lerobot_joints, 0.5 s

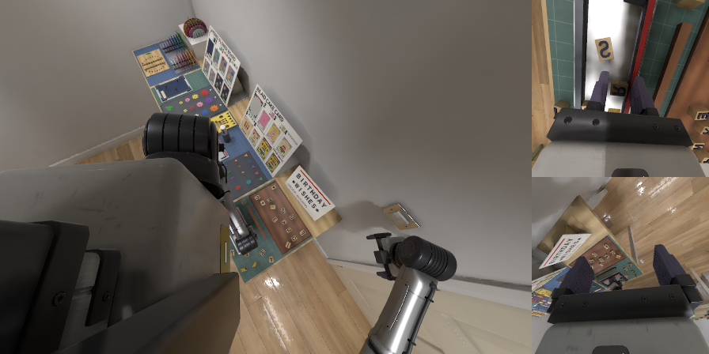R joints 48 6 -56 84 43 -107 58, 518 8 1169, 0 0 -100, 0 -100 0, 94. L joints -13 23 -63 95 -1 -94 2, 59 151 857, -18 38 -91, 90 44 0, 35. Torso joints 732. Base. Head 85 68. Camera 165 57 1776, 3 37 -93, 100 -9 0
{"right_j1.pos": 47.7, "right_j2.pos": 6.3, "right_j3.pos": -56.0, "right_j4.pos": 84.5, "right_j5.pos": 43.1, "right_j6.pos": -106.6, "right_j7.pos": 57.7, "right_grip.pos": 100, "left_j1.pos": -13.0, "left_j2.pos": 22.7, "left_j3.pos": -63.3, "left_j4.pos": 95.0, "left_j5.pos": -1.1, "left_j6.pos": -94.0, "left_j7.pos": 2.2, "left_grip.pos": 37, "t1.pos": 731.8, "forward.pos": 0.0, "left.pos": 0.0, "turn_left.pos": 0.0, "pan.pos": 85.0, "tilt.pos": 67.9}

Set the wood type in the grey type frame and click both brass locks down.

{"right_j1.pos": 47.7, "right_j2.pos": 6.3, "right_j3.pos": -56.0, "right_j4.pos": 84.5, "right_j5.pos": 43.1, "right_j6.pos": -106.6, "right_j7.pos": 57.7, "right_grip.pos": 100, "left_j1.pos": -13.0, "left_j2.pos": 25.2, "left_j3.pos": -66.2, "left_j4.pos": 100.4, "left_j5.pos": -2.9, "left_j6.pos": -97.3, "left_j7.pos": -1.0, "left_grip.pos": 41, "t1.pos": 731.8, "forward.pos": -0.1, "left.pos": 0.2, "turn_left.pos": 0.0, "pan.pos": 85.0, "tilt.pos": 67.9}
